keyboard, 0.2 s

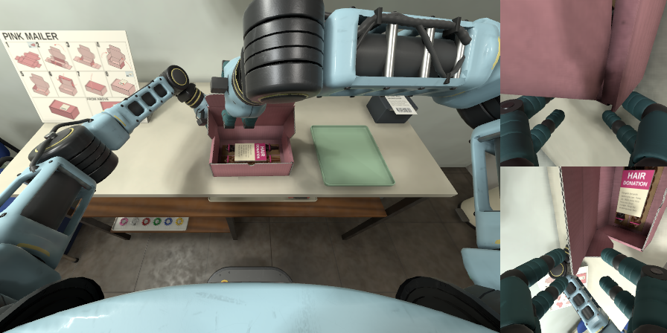R -31 232 314, -26 69 67, 1 70 -71, 37, tips 18 -27 131, 19 27 131, -19 27 131, -19 -26 131. L -81 473 499, 62 78 5, -78 62 -6, 45, tips 19 31 131, 19 -31 131, -19 -30 131, -19 30 131. Base. Head 0 56. Camera 1280, 0 83 55, 100 0 0

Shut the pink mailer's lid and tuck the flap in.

R> a7 f11 w24 k3 q1 x6 thumb 0 4 0 index 0 -5 0 middle 0 -5 0 ring 0 5 0 L> a2 s6 e1
